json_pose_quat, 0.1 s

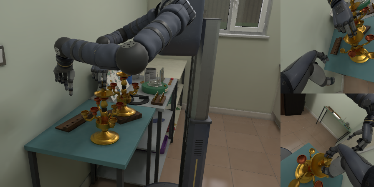R 384 21 301, -3 1 -100, 6 100 0, 31, tips 15 24 125, 24 70 126, 6 70 125, -10 42 58, -22 41 53. L 507 193 332, 0 0 -100, -38 92 0, 58, tips 15 -10 125, 23 -83 126, 6 -83 125, -10 -40 66, -22 -39 59. Base. Camera 223 1152 656, -2 -94 -33, -100 1 3
{"right": {"position": [0.384, 0.021, 0.301], "rotation": [0.014, -0.031, -0.999, -0.002], "gripper": 0.031, "thumb": [0.015, 0.024, 0.125], "index": [0.024, 0.070, 0.126], "middle": [0.006, 0.070, 0.125], "ring": [-0.010, 0.042, 0.058], "little": [-0.022, 0.041, 0.053]}, "left": {"position": [0.507, 0.193, 0.332], "rotation": [0.001, 0.194, -0.981, -0.001], "gripper": 0.058, "thumb": [0.015, -0.010, 0.125], "index": [0.023, -0.083, 0.126], "middle": [0.006, -0.083, 0.125], "ring": [-0.010, -0.040, 0.066], "little": [-0.022, -0.039, 0.059]}, "base": [0.000, 0.000, 0.000]}

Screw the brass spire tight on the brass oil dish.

{"right": {"position": [0.385, 0.022, 0.302], "rotation": [0.015, 0.170, -0.985, -0.003], "middle": [0.006, 0.069, 0.125]}, "left": {"little": [-0.021, -0.039, 0.059]}}
